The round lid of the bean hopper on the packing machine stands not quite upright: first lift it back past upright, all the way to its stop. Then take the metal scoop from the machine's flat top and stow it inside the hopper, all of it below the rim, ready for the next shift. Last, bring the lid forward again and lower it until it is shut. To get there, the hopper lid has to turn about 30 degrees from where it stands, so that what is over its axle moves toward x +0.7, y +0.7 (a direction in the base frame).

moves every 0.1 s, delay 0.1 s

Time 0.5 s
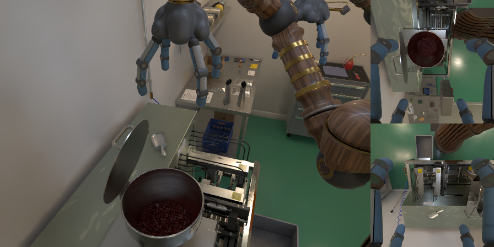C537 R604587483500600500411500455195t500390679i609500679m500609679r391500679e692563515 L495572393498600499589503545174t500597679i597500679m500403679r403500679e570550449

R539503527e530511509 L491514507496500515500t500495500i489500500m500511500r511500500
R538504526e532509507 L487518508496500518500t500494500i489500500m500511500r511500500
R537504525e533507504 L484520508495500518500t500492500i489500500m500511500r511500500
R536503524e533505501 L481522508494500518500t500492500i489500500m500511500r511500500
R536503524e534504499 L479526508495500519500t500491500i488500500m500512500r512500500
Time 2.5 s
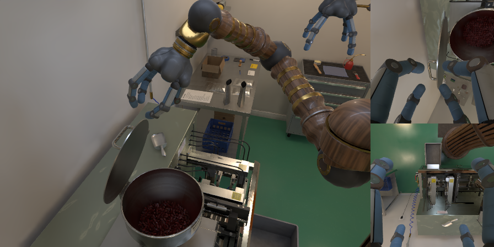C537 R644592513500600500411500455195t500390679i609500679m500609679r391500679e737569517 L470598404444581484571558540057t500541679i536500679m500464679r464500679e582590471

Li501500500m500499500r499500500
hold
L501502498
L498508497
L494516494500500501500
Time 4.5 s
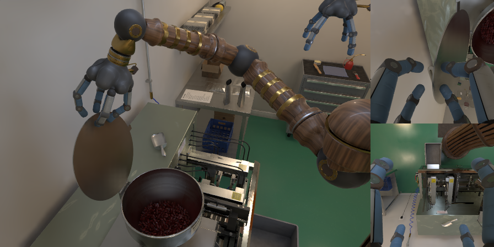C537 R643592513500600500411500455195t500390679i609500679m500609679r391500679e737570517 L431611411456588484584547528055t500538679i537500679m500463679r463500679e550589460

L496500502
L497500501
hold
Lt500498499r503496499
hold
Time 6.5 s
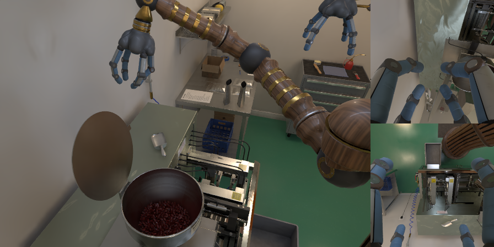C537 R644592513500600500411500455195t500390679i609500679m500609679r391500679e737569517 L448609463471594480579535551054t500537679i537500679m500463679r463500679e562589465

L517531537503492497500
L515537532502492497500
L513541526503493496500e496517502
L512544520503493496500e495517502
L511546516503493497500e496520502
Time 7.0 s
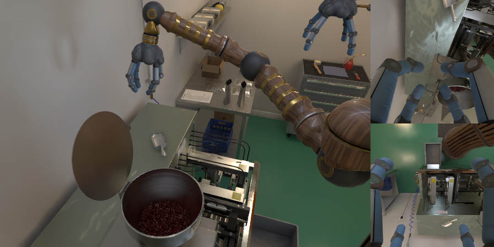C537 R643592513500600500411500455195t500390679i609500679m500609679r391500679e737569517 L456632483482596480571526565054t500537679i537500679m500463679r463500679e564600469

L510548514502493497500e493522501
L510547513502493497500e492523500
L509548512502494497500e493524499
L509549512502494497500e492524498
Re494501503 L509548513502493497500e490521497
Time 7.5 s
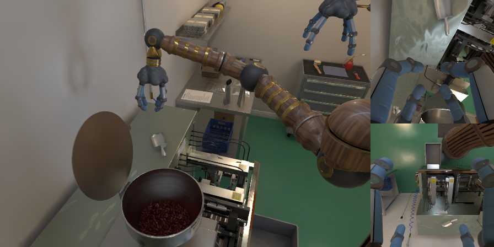C537 R644592513500600500411500455195t500390679i609500679m500609679r391500679e737570517 L460657490490598481564521574054t500537679i537500679m500463679r463500679e565611470

L509548513502493497500e489522496
L509548512503493497500e487520496
L510550511503493497500e488521495
L509547512502494497500e485520493
L509548511502494497500e484521492
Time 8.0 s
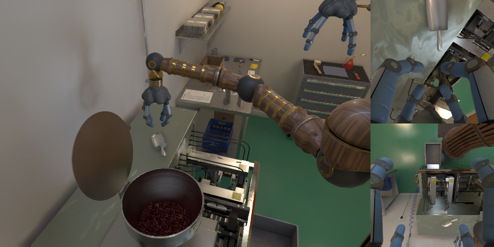C537 R643591513500600500411500455195t500390679i609500679m500609679r391500679e737569517 L464684498498599484554515583054t500537679i537500679m500463679r463500679e564622470

L508549508502494498500e484524492
L507546503502495498500e486521492
L505541499502496498500e486518491
L504530498
L503516497
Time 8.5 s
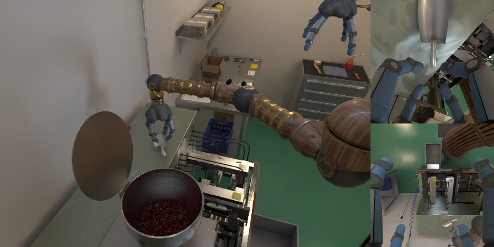C537 R643592513500600500411500455195t500390679i609500679m500609679r391500679e737569517 L467709501504599486547510588054t500537679i537500679m500463679r463500679e561633468

L504506497
hold
hold
hold
hold
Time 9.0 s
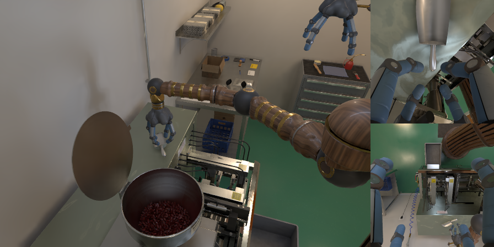C537 R644592513500600500411500455195t500390679i609500679m500609679r391500679e737569517 L467712501504599487547510588054t500537679i537500679m500463679r463500679e562636467

hold
L501499498
L501499497
hold
hold
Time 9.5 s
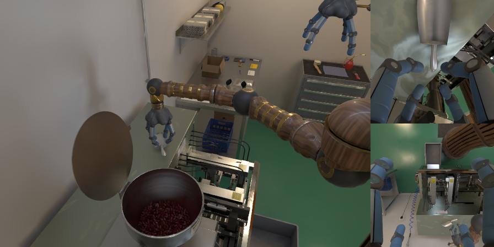C537 R643592513500600500411500455195t500390679i609500679m500609679r391500679e737569517 L466713500504599487547510588054t500537679i537500679m500463679r463500679e561636467

hold
L503507499
L503516499
L504525499500501500500
L504530499
L505529497e489513492
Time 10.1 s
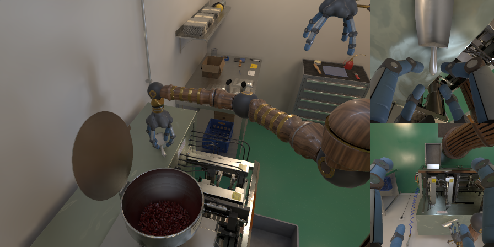C537 R644592513500600500411500455195t500390679i609500679m500609679r391500679e737569517 L467721501504599486548510587054t500537679i537500679m500463679r463500679e560642466

L504525495e489511492
L503519496e488509492
L503515496
L503508498
hold
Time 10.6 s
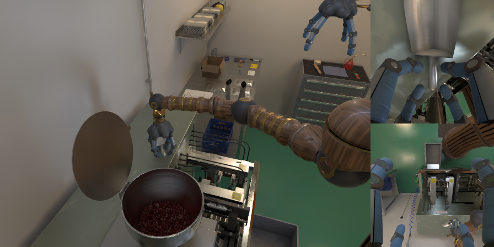C537 R644592513500600500411500455195t500390679i609500679m500609679r391500679e737569517 L468733499504599486548510587054t500537679i537500679m500463679r463500679e560646464

hold
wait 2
Lt500498500i497500500m500503500r503500500
Lt500496500i495500500m500505500r505500500
Lt500496500i495500500m500505500
Lt500496500i495500500m500505500r505500500
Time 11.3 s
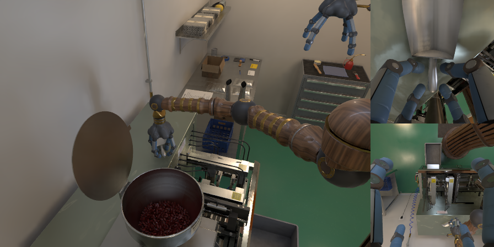C537 R644592513500600500411500455195t500390679i609500679m500609679r391500679e737569517 L468734499504599486548510587048t500534679i534500679m500466679r466500679e560646464

Lt500496500i495500500m500505500r505500500
Lt500496500i495500500m500505500r505500500
Lt500496500i495500500m500505500r505500500
Lt500496500i494500500m500506500r505500500
Lt500496501i494500500m500501500r501500500
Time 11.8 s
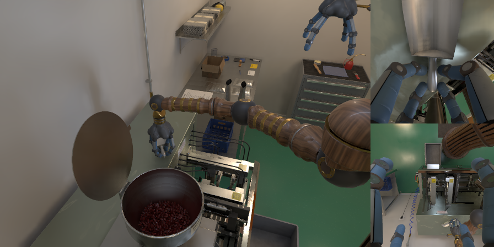C537 R644592513500600500411500455195t500390679i609500679m500609679r391500679e737569517 L468734499504599486548510587036t500528679i527500679m500472679r472500679e560646464

Lt500496500i494500499
Lt500497498i493500496m499509496r508499496
Lt500489493i483501490m499522489r521499489
Lt500482489i473501483m499531482r531499482
Lt500480488i471502482m498530481r532498481
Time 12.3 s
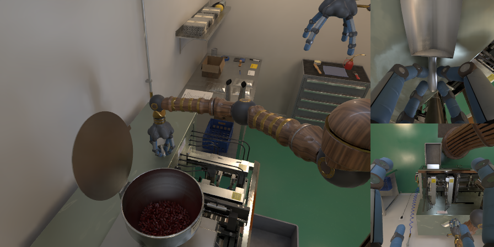C537 R644592513500600500411500455195t500390679i609500679m500609679r391500679e737569517 L468734499504599486548510587027t500524678i522499678m502477678r476502678e560646464

L503496498i473504483m495527484r527495484
L503488498i477509485m492520488r522491486
L503478498i477510485r521489487
L503467496i477511485m491521487r521488487
L504460491
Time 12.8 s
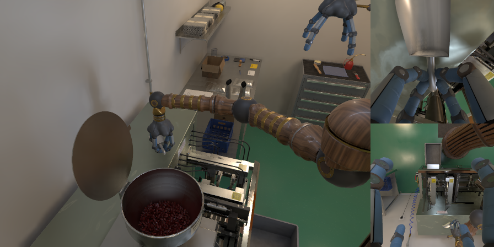C537 R643592513500600500411500455195t500390679i609500679m500609679r391500679e737569517 L468727499504599487548510587018t500520676i517495676m505483675r482506675e561645465

L507457482i477513485m490521487r522487487e506483506
L509458474i477514485r522486487e509482507
L510460468e509486506
L511460465i477516485m489520488r522484486e508489505
L511461463498500499500m488520487e506487504
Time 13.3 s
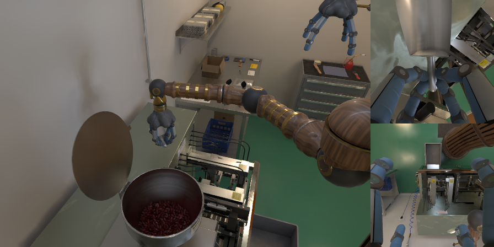C537 R644592513500600500411500455195t500390679i609500679m500609679r391500679e737569517 L472703485504599487548509587018t500520676i517495676m505483675r482506675e573635471

L510461463t501484490i477517484r522483485e504486503
L510461463e503488502
L511461463498500500500t501484490i477519484m486521487r522482485e502488502
L511461463e501484502
L511462462t501483490i477520484r522481485e499472502
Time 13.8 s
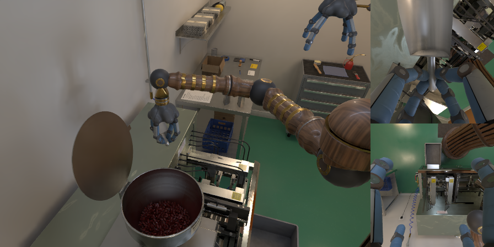C537 R643592513500600500411500455195t500390679i609500679m500609679r391500679e737569517 L476684467504599486548511587018t500520676i517496676m505483675r482506675e578629473

Re495501503 L510463460498500499500e499469501
L510466458t501483490m484520487r522479485e496478500
L509469456e494488499
L507471454t501484490e491490498
L506475452498500499500t501484490m483521487e487490497
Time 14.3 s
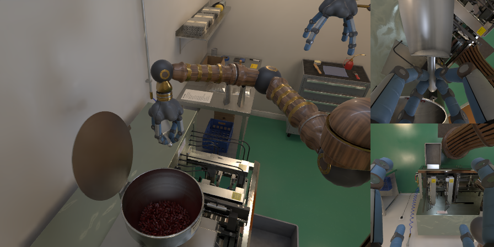C537 R644591513500600500411500455195t500390679i609500679m500609679r391500679e737569517 L481666445504599485548511587018t500520676i517496676m505483676r482505675e580616474

L506478450t501484490m483521486e485490496
L505481449t502483490m482521486e485491496
L505483448498500500500t502483490e482493495
L504487447t502483490m481521486e479494494
L503491446t502483490e476498493
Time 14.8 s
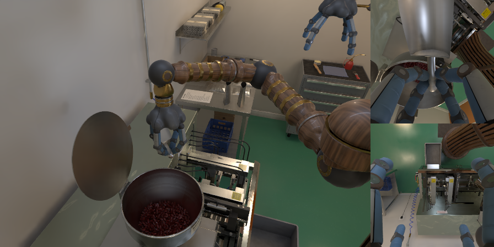C537 R643592513500600500411500455195t500390679i609500679m500609679r391500679e737569516 L483656418505598483548512587018t500520676i517496676m505483676r482505675e573609473

L502493445t502483489m480521486e472499491
L501496445t502483489e472497490
L501497446498500500500t502483489e472498489
L502497447t502483489e472498488
L502497449t502483489e472496487
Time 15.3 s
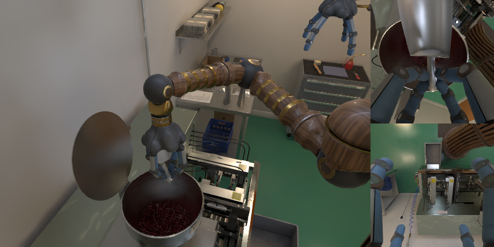C537 R643592513500600500411500455195t500390679i609500679m500609679r391500679e737569517 L483654389505598482548513586018t500520676i517496676m505483676r482505676e559606467

L503498452499500500500t502483489e472498486
L502497463t502483489e478499488
L502498475t502483489e486500492
L503498488499500500500t502483489
L503498496t502483489
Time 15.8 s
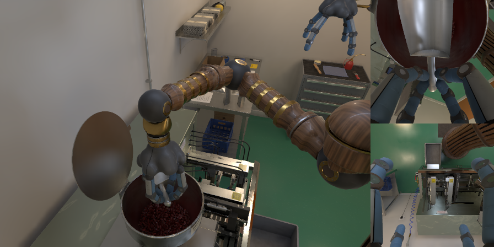C537 R643592512500600500411500455195t500390679i609500679m500609679r391500679e737570517 L483653369506598481549514586018t500520676i517496676m505483676r482505676e546602460

Lt502483489
Lt502483489
Lt502483489
Lt502483489
L501505498t502483489
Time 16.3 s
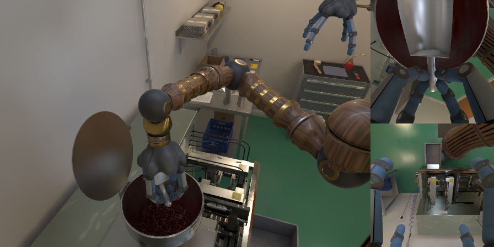C537 R644592513500600500411500455195t500390679i609500679m500609679r391500679e737570517 L483653369506598480549514586018t500520676i517496676m505483676r482505676e545603460

L500514499t502483489
L500525499t503483489
L500535500t503483489e500522502
L501541500t503483489e502524503
L502543500t503483489e504526504
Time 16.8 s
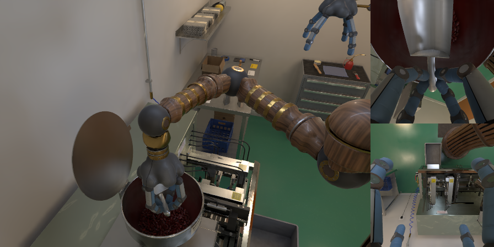C537 R643592513500600500411500455195t500390679i609500679m500609679r391500679e737569517 L482669368506598480549514586018t500520676i517496676m505483676r482505676e545612461

L503540499t503483489e503525503
Re492502503 L503536499t503483489e503523502
L503531499t503483489e503521501
L502523499t503483488m480521485e503515501
L502518499501500501500t503483488e502510501
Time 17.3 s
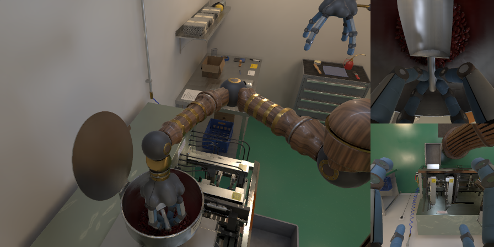C537 R643591513500600500411500455195t500390679i609500679m500609679r391500679e737569517 L482687368506598480549515586018t500520675i517495676m504482676r482505676e545621461

L502515500t503484490m480522485
L501510501t503484490m480523484
L500504502t503484490
Lt503485490
L501499502t503485490m481524483
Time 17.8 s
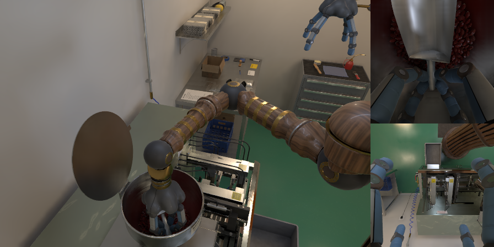C537 R644592513500600500411500455195t500390679i609500679m500609679r391500679e737570517 L483693368505598482548514586018t500519674i517494675m504481677r481504676e545625461

Lt503485491r524481483
Lt501492496i488511493m491514492r513491492
L501498502t500500501i499500500m500501500r501500500
L501493503t500501500i501500500m500499500r499500500
L500484505t500501499i501501500m500498500r498500500
L500472506t500502499i502501500m499498500r497499500
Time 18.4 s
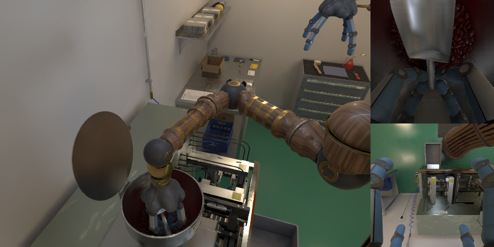C537 R643592513500600500411500455195t500390679i609500679m500609679r391500679e737570517 L482690370505598481549514586020t500520675i518494676m504480677r481504676e546624461

L501460505t500511502i513503502m498488501r488498501e504480503
Re495498503 L501453504t500519504i519504503m497482502r482497502e503475502
L500449504t500522503i523504502m497479501r479497502e502475501
L497449508499503501500t500522502i522503502m498479501r479498502e507478503
L492449514498506503500t500520501i521502501m499480500r480499501e512479505
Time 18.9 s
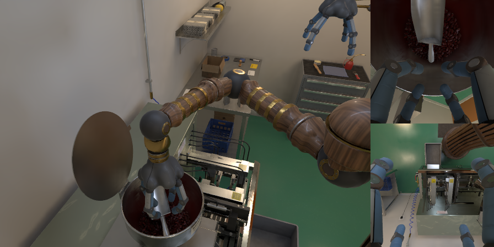C537 R644592512500600500411500455195t500390679i609500679m500609679r391500679e737569517 L480665373504598480550515585069t500545678i542499678m501457679r458501679e548610462

L489452520497510505500t500519500i520501500m499481500r481499500e517483507
L487454524496513506500t500514500i516501500m499484500r484500500e521487509
L485456526495515507500t500507500e522490509
L484457526495515508500m500495500e521491508
L484457525496515509500r498500500e521489507
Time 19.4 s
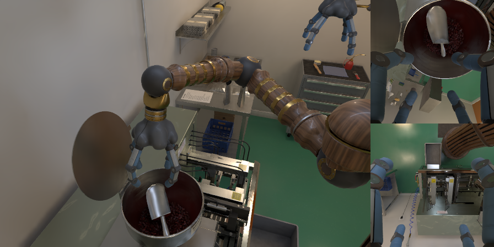C537 R644592513500600500411500455195t500390679i609500679m500609679r391500679e737570517 L472642385489596474565526572109t500565679i563500679m500436679r437500679e556602466

L484458524496516509500e520489506
L483458524495516508500e516490504
L483457525496515508500
L483458525496515509500
L483459525496515508500
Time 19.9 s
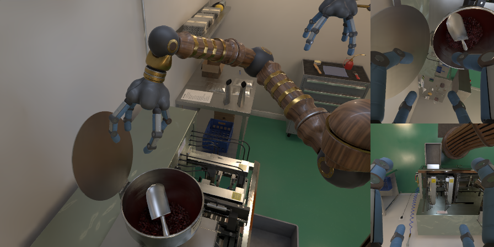C537 R643592513500600500411500455195t500390679i609500679m500609679r391500679e737569517 L461619399467591473577542548110t500565679i564500679m500436679r436500679e566594468

L478465524496514506500e501490498
L469475522496513504500e490490494
L463489517497510500500e478496491
L460503511498506497500e467500487
L467515503498503496500e469506489
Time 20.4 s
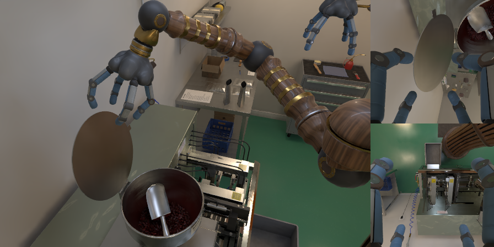C537 R644592513500600500411500455195t500390679i609500679m500609679r391500679e737569517 L444605411457587475583549526110t500565679i564500679m500436679r436500679e563588466

L483524493498500496500e478512494
L498525488499499496500
L507520487499499497500
L509512490
L506505496
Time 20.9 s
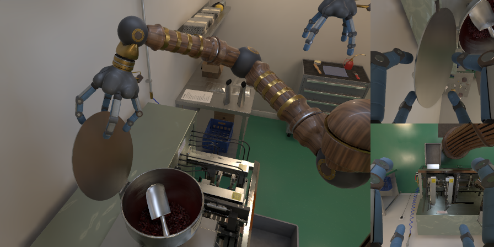C537 R643592513500600500411500455195t500390679i609500679m500609679r391500679e737569517 L437617407464589473587543525110t500565679i564500679m500436679r436500679e554592462

hold
hold
hold
hold
hold
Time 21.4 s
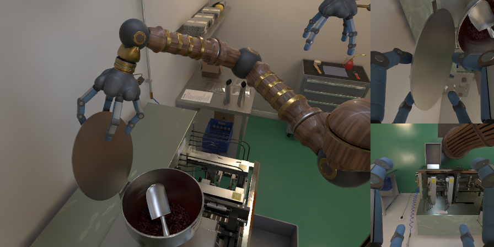C537 R643592513500600500411500455195t500390679i609500679m500609679r391500679e737569517 L437618407463589473587543524110t500565679i564500679m500436679r436500679e554593463

L504498497
hold
hold
L502499500
hold
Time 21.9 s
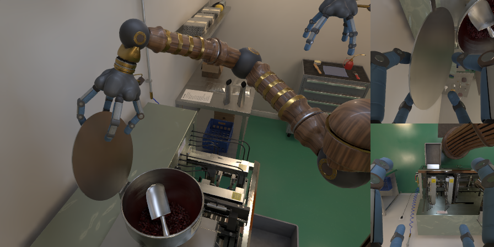C537 R644592513500600500411500455195t500390679i609500679m500609679r391500679e737569517 L438618407463589473587543525110t500565679i564500679m500436679r436500679e554593463

L503499498
L510498497499498499500
L518495496498496497500
L527493495497494495500e506502503
L534492494497492494500
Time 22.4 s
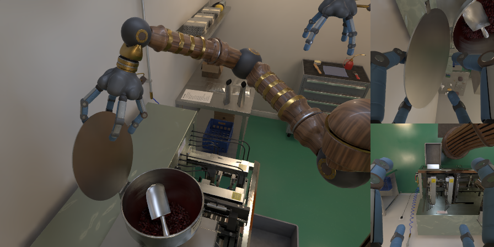C537 R643592513500600500411500455195t500390679i609500679m500609679r391500679e737569517 L442617406467589469587541527111t500565679i564500679m501435679r436500679e555593463

L536491494497490493500
L535492494497489492500
L532495494497489492500m499502500
L528496494498490493500
L521498495499492494500m499502500e498500499
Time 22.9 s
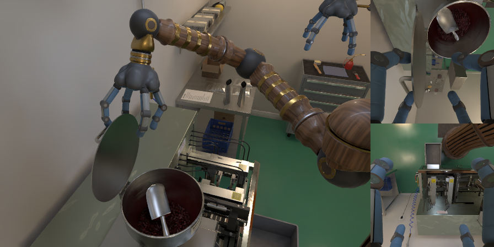C537 R644592513500600500411500455195t500390679i609500679m500609679r391500679e737569517 L460614403485591460585532541111t500565679i565500679m500435679r436500679e558594465

L514497497499495495500
L503491502499497496500
L492485508499498497500
L480482513499498496500
L470483515499498495500m500499500e465478476
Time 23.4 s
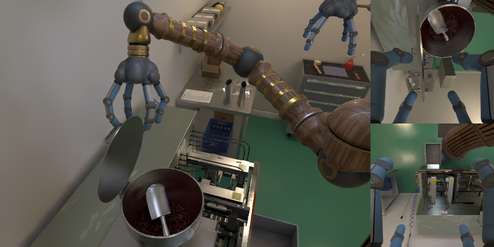C537 R644592513500600500411500455195t500390679i609500679m500609679r391500679e737569517 L461609405496591458584526547110t500565679i565500679m500436679r436500679e555592463

L463488514499497495500e462474470
L462494511500498496500e459484468
L471508502500499497500e465500476
L483521494501499498500
L492528490501500499500
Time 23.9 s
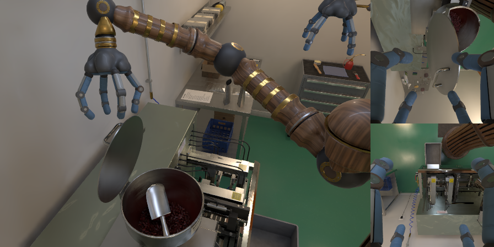C537 R643592513500600500411500455195t500390679i609500679m500609679r391500679e737569517 L443608410507589456584519551110t500565679i565500679m500435679r436500679e537583450

L496529489500500500500
L499529489500499501500e493518500
L504526486500498502500e500517504
L519516484500496507500e515516516
L533507482500493512500e531515526
